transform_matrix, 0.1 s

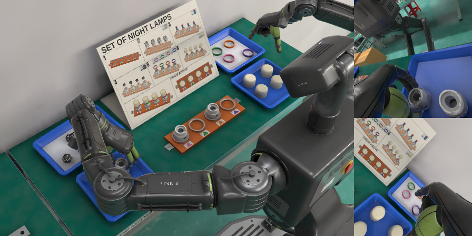R 433 -308 171, -1 0 -100, 98 18 -1, 72, tips 15 -12 123, 15 106 124, 6 43 74, -10 40 66, -21 39 60. L 425 333 50, -1 0 -100, 82 57 -1, 34, tips 15 -20 124, 24 -69 125, 6 -69 125, -10 -40 66, -21 -39 60. Base. Camera -256 712 1106, 50 -44 -75, -66 -75 0
right matrix: -0.176 0.984 -0.006 0.433 0.984 0.176 0.001 -0.308 0.002 -0.006 -1.000 0.171; gripper: 0.072; thumb: 0.015 -0.012 0.123; index: 0.015 0.106 0.124; middle: 0.006 0.043 0.074; ring: -0.010 0.040 0.066; little: -0.021 0.039 0.060
left matrix: -0.566 0.824 -0.010 0.425 0.824 0.566 0.000 0.333 0.006 -0.008 -1.000 0.050; gripper: 0.034; thumb: 0.015 -0.020 0.124; index: 0.024 -0.069 0.125; middle: 0.006 -0.069 0.125; ring: -0.010 -0.040 0.066; little: -0.021 -0.039 0.060
base: 0.000 0.000 0.000

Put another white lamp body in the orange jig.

right matrix: -0.176 0.984 -0.005 0.433 0.984 0.176 0.000 -0.308 0.001 -0.005 -1.000 0.171; index: 0.016 0.106 0.124; little: -0.021 0.038 0.060
left matrix: -0.566 0.824 -0.010 0.425 0.824 0.566 0.000 0.333 0.005 -0.008 -1.000 0.068; gripper: 0.018; thumb: 0.015 -0.019 0.124; index: 0.024 -0.070 0.125; middle: 0.006 -0.064 0.125
